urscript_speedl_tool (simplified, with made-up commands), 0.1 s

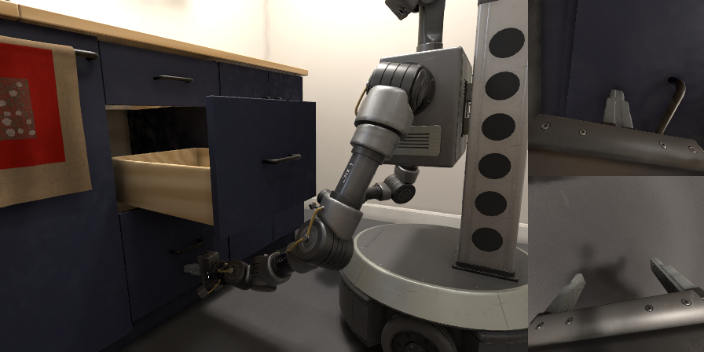R 248 510 1265, 1 92 39, 63 -31 71, 110. L -258 458 924, -85 13 52, -13 -99 5, 0. Camera 521, -1 18 98, 100 3 0

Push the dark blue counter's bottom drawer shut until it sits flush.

right: speedl(in_tool([-0.001, -0.004, -0.001, 0.00, 0.00, 0.00]), a=5)
right: rq_move(0)
left: speedl(in_tool([-0.004, 0.009, 0.010, 0.00, 0.00, 0.00]), a=5)
left: rq_move(255)
